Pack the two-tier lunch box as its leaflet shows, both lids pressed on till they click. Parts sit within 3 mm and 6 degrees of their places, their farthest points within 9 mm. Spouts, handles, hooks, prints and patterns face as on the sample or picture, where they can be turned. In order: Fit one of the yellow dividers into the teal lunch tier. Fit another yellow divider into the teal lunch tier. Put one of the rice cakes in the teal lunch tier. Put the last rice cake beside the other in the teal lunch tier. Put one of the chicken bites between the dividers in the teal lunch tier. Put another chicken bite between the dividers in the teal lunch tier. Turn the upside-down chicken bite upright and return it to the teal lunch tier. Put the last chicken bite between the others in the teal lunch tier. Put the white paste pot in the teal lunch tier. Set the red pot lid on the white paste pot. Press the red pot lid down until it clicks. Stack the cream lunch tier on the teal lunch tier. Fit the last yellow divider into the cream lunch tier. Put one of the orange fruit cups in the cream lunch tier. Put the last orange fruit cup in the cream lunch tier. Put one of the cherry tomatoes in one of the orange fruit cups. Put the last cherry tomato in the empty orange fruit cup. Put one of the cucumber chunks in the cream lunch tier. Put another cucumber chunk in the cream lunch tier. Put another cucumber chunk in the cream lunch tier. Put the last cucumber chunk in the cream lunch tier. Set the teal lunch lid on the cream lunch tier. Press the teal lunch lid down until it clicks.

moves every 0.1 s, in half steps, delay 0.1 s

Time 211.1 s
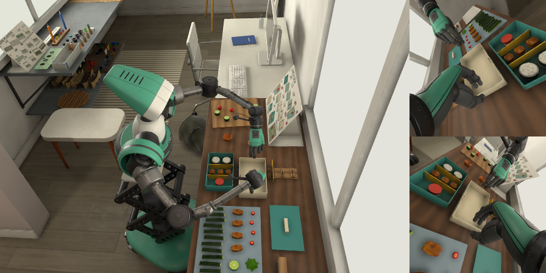C544 R538814487500600502515498599022t515528625i524566625m506565625r490540566l479539559e463790436 L544821546501600500508499600022t515472625i523435625m506435626r490460566l479461559e491773630

R506534509
hold
R500500500501500498500
hold
hold
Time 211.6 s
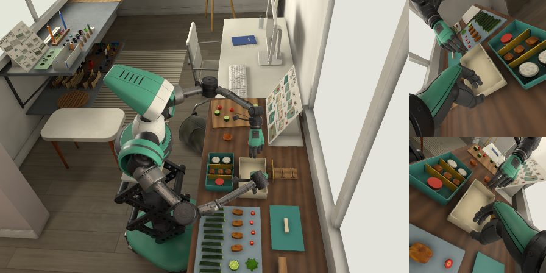C544 R540821491500600501508499600022t515528625i524566625m506565625r490540566l479539559e465793440 L544821546502600501509499600022t515472625i523435625m506435626r490460566l479461559e491773630

R494518501500502500500 L501520498497500501500
R489536502 L500540496
R491542504 L499544497
R497532501 L500534500
R500518500 L502520501
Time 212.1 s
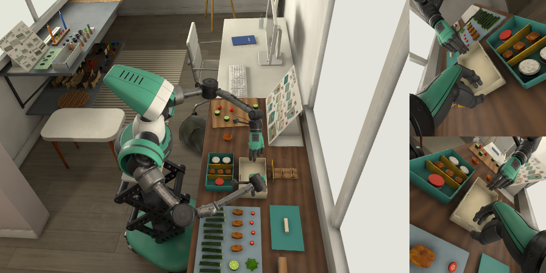C544 R539827491500600501509499600022t515528625i524566625m506565625r490540566l479539559e463795439 L544827545501600499509500600022t515472625i523435625m506435626r490460566l479461559e491776630

R500506500
hold
Rt500505500i500497500m500497500 Lt500497500i500503500m500504500
Rt500508500i500495500m500495500 Lt500495500i500505500m500506500
Ri500495500m500495500 Lt500495500i500505500m500506500
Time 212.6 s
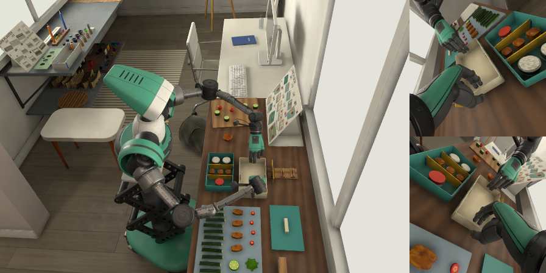C544 R539829491500600502509498600016t515532625i524563626m506562625r490540566l479539559e463796439 L544830545502600499509500600017t515469625i524437625m506438626r490460566l479461559e491777630

Rt500507500i500494500m500495500 Lt500495500i500505500m500506500
Rt500506500i500494500m500495500 Lt500495500i500505500m500506500
Rt500506500i500494500m500495500 Lt500495500i500505500m500506499
Rt500505500i500494500m500495500 Lt500495500i500505500m500506499
Rt500502500i500498500 Lt500495500i500506500m500501499
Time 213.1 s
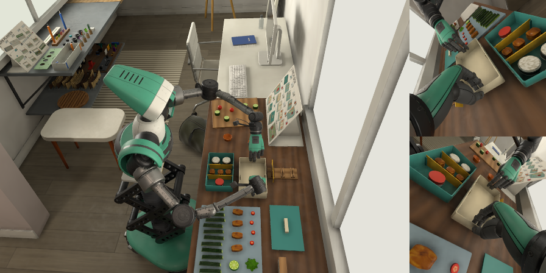C544 R539829491500600502509498600001t515540625i524556626m506556626r490540566l479539559e463796439 L544830545502600499509500600003t515463625i524444626m506445626r490460566l479461559e491777630

Rt501509497i499495498m500496498 Li500504500m500502500
Rt502517492i498492496m499493495r500500497l500500497 Lt501492497i499504498m499505497r500500499
Rt503523489i497489495m499490494l501500497 Lt501484493i498507496m499510495r500500497l500500497
Rt502522490r500500497 Lt502479490i497510495m499512494
Rr500500497l501501498 Lm499511494r500500497
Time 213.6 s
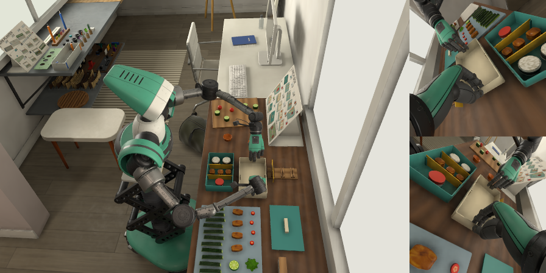C544 R539829491500600502509498600000t515542624i523555626m506555625r490540563l479539557e463796439 L544830545501600499509500600000t515460624i524447625m506447625r490460564l479461557e491777630

Rl500500498 Lr500500497l501499498
Rt503521491r500500497l500500498 Li498510496l501499498
Ri498489495r500500497l500500498 Lr500500497l501499498
Lt503480492l500500498
Rr500501498l500501498 Lm500511495r500499497l500500498
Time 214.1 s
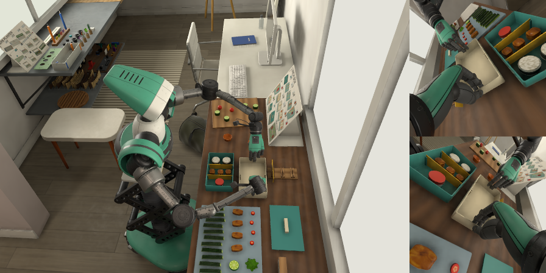C544 R539829491500600502509498600000t515542624i524555625m506555625r491540559l479540553e463796439 L544830545502600499509500600000t515460624i524447625m505447625r490460560l479459554e491777630

hold
R497498501 Lr500499498l500499498
R497496501r499501499l500501499 L499496502
hold
Lr500499499
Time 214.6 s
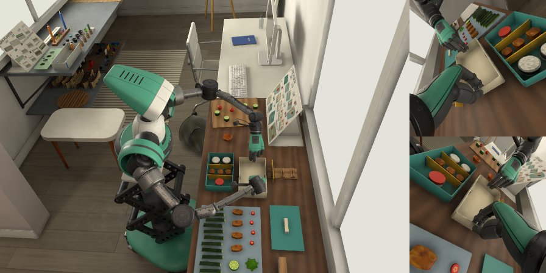C544 R539829491500600502509498600000t515542624i524555625m506555625r490541557l478541552e463796439 L544830545502600499509501600000t515460624i524447625m507447626r490459557l478459552e491777630

Rr500501499
hold
R498484499 L497484501r499499499
R497458501 L494458501
R481434507 L481434507
R457422515 L458422514e485464535
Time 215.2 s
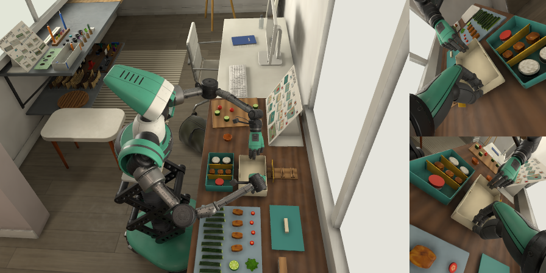C544 R539824491500600502509498600000t515542624i524555625m506555625r490542556l478542551e463795439 L544824546502600499509501600000t515460624i524447625m507447626r490458556l478458551e491776630

R432432521e472482466 L432432521e474466552
R412452527e457488459 L412454527e460478563
R400476531e447496460 L400476531500502500500e451490566
R398484535e445496463 L397484532e448492564
R398490535502500501500 L397490532e445494560
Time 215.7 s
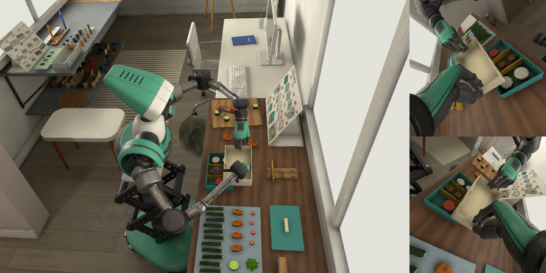C544 R518811497501600501509499600000t515542624i524555625m506555625r490542556l478542551e455791430 L524811552503600499509501600000t515460624i524447625m507447626r490458556l478458551e483769644

R398494535 L400494531e441496555
R418508529 L417508526501500503500e450500542
R451526518 L448526515
R477536507 L475538506
R494520501
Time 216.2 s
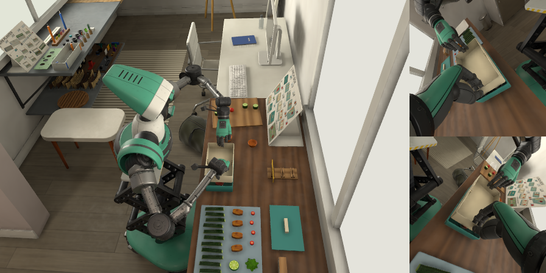C544 R498813504501600501509499600000t515542624i524554625m506554625r490542556l478542551e443789423 L504814558502600499509501600000t515460624i523448625m507448625r490458556l478458551e470769656

hold
hold
R499498502
R500500500 L498502499
R502504497 L500504496499500497500
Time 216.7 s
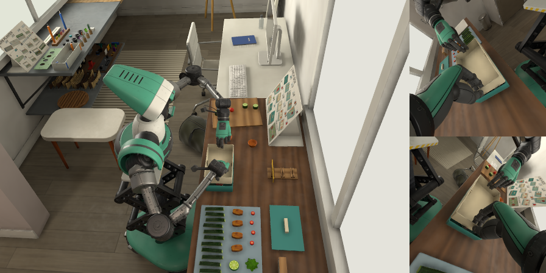C544 R498815504501600502509498600000t515542624i524554625m506554625r490542556l478542551e441790423 L504816558502600499509501600000t515460624i523448625m507448625r490458556l478458551e469770657

R502506497499500497500 L500506496
R501508498 L499508497
L498506499
hold
hold
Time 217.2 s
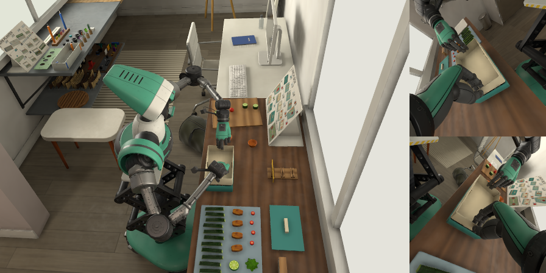C544 R499817503502600501509498600000t515542624i524554625m506554625r490542556l478542551e440790422 L504817558503600499509501600000t515460624i523448625m507448625r490458556l478458551e469770657

R500502500 L501500498
R500504500 L501502498501500498500
R500506500 L500506500
R499506502 L500508500
R499508502 L500508500
R499508502 L500506500
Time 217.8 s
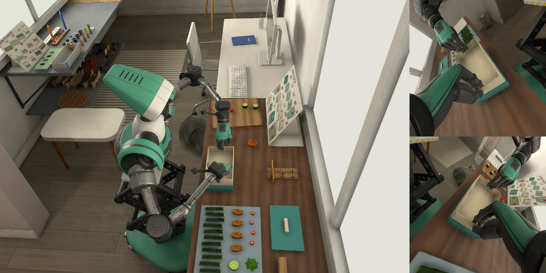C544 R499818503502600501509498600000t515542624i524554625m506554625r490542556l478542551e440790422 L504819558504600500509500600000t515460624i523448625m507448625r490458556l478458551e470771656

hold
L498500499
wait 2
R500500500t502516494i498492497m500493496 Lt501484494i498506497m499508496
Rt501506498i499497499m500497499 Lt500494498i499502499m500503499
Rt500499500i500501500m500501500 Lt500501500i500499500m500499500
Rt500499500i500501500 Lt500501500m500499500
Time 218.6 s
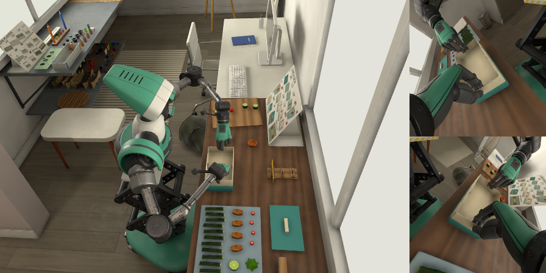C544 R499819503502600502509498600000t515541625i524555625m507555625r490542556l478542551e440791422 L504820558504600499509500600000t515461624i523447625m507447626r490458556l478458551e469771656

Rt500499500i500502500m500502500 L500500500t500501500i500498500m500498500
Rt500498500i500502500m500502500 Lt500502500i500498500m500498500
Rt500494500i500505500m500505500r500499501l500499501 Lt500505500i500495500m500494500r500501501l500501501
Ri500503500m500503500r500497503l500498504 Lr501503503l500501504
Rr500499506l500499503 Lt500502499i500496500r500501506l500501503
Rr500499505l501499505 Lt500500499r500501505l501501506
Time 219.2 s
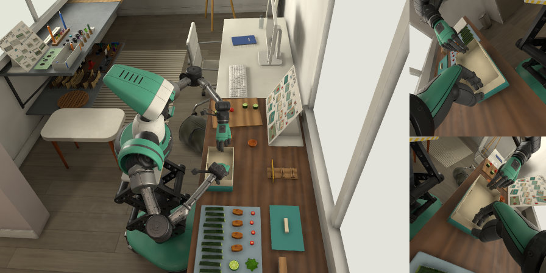C544 R499819503502600502509498600011t515534625i524560625m506560625r490540559l478540554e440791422 L504820558504600499509500600012t515467624i523441625m507440626r490460559l478460554e470771656

Rl501499504 Lt500499500l501501504
Rr500500502l501499504 Lm500500499r500500502l501501504
Rr500500502l500500502 Lr500500502
Rr500500502 Lr500500502
Rr500500502l500500501 Lr500500502
R498494499r500500502 L500494500t500501500r500500502
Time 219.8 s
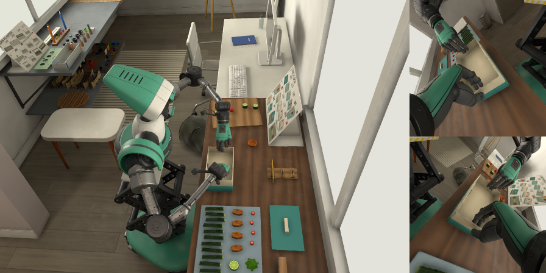C544 R499819503502600502509498600012t515533625i524560625m506560625r490540565l479539559e440791422 L504820558504600499509500600011t515466624i523440625m507440625r490460565l479461559e470771656

R499470497501502498500 L504470498500496500500
R499444490501506498500 L510446495500492500500t500503500i500497500m500497500
R496430469500516500500 L527444487500482500500t500503500
R493430448499526502500 L543456480499470502500
R492446434499532502500 L551476475499464502500e526486481
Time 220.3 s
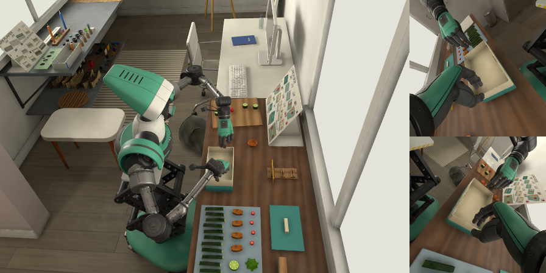C544 R498808499502600502517498599012t515533625i524560625m506560625r490540566l479539560e439787421 L508810556504600500500500600017t515469624i523437625m507438625r490460566l479461559e471769655

R492466426501536503500 L554492475500462500500e526486478
R491480424501538503500 L554502475500462500500e527492477
R492478426500538500500 L554502475500460500500e526492474
R489484427500536500500 L551508475499460502500e527498472
R493480425500538500500 L555504476498462499500e526494469
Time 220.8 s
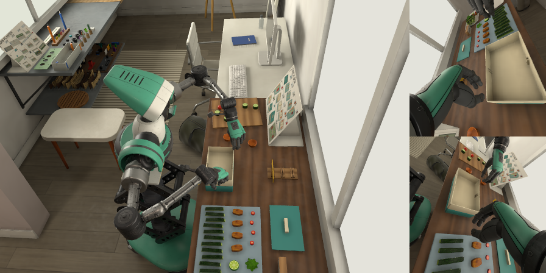C544 R496800480502600501548498588012t515533625i524560625m506560625r490540566l479539560e418766414 L522809549502600501466500594018t515470624i523437625m507437625r490460566l479461559e478766649

R491482424499538502500e421414524 L555508476498462499500
R491482424499538502500 L555506476498462499500
R490482425499538502500 L554508475500462500500
R493480425500538500500 L554506475500462500500
R492482426500536500500 L553506477500462500500
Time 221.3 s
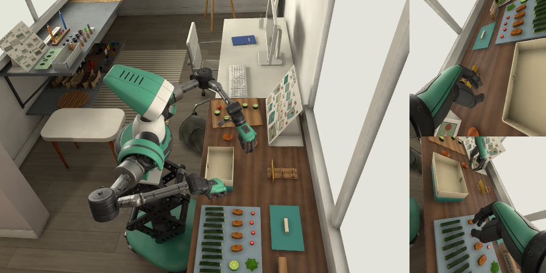C544 R494795458501600501577499564012t515533625i524560625m506560625r490540566l479539560e395742421 L538811542501600500434501575018t515470624i523437625m507437625r490460566l479461559e487765639

R490482425501536503500 L553506477498462499500
R490482425501538503500 L554506475498462499500e526492455
R490482425500538500500 L554506475500462500500
R492482426500538500500e474472526 L554504475501462498500
R492480426499536502500e481470523 L554504475499460497500
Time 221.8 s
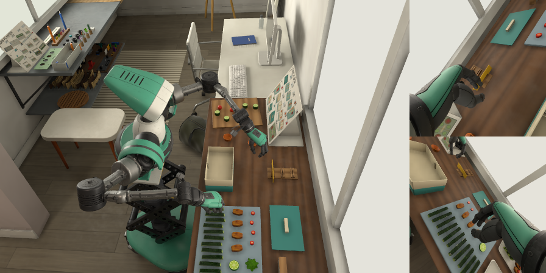C544 R492790439500600501594499535012t515533625i524560625m506560625r490540566l479539560e386736428 L552812536501600500412501548018t515470624i523437625m507437625r490460566l479461559e494764626

R492484426499536502500e487472520 L554504475498460499500
R493492429500536500500 L553508477498462499500
R494512446500528500500 L554510475498462499500
R496532469500516500500 L551516475500464500500
R497526486 L538530481501474498500
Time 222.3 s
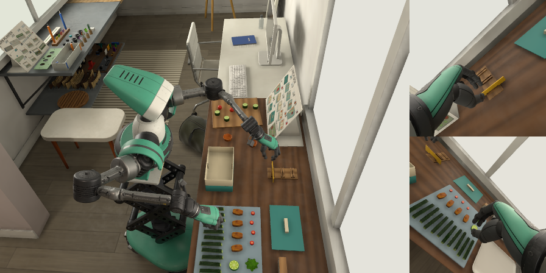C544 R491791424500600502600500509012t515533625i524560625m506560625r490540566l479539560e384732431 L566815529501600499401501515018t515470624i523437625m507437625r490460566l479461559e499765609

R499510494 L524540489501484498500
L511530498
L502510501498496499500
hold
hold
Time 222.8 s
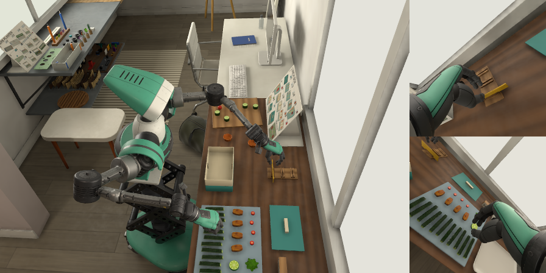C544 R491793423500600502600500509012t515533625i524560625m506560625r490540566l479539560e384732431 L569820528502600499400502507018t515470624i523437625m507437625r490460566l479461559e499767605

L498518499502504501500
L498536499503506502500
L498546499
L497540501
L499534502e499508497
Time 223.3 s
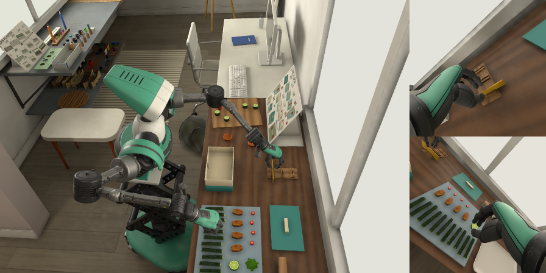C544 R491793423500600502600500509012t515533625i524560625m506560625r490540566l479539560e384732431 L569828528501600500400501510018t515470624i523437625m507437625r490460566l479461559e499771604

L500526500
L500512500
hold
hold
Lt500496500i500502500m500502500
Lt500494500i500504500m500504500
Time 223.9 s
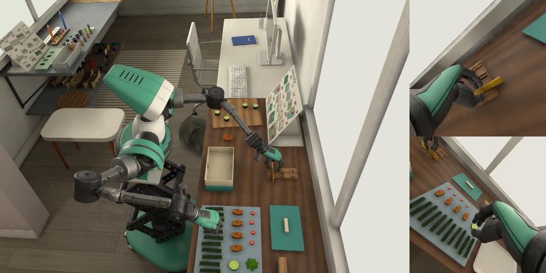C544 R491793423500600502600500509012t515533625i524560625m506560625r490540566l479539560e385732431 L569832528501600500400501510018t515470624i523437625m507437625r490460566l479461559e499772603

Lm500504500
Lt500495500i500504500m500504500
Lt500495500i500504500m500504500
Li500504500m500505500
Lt500495500i500504500m500505500
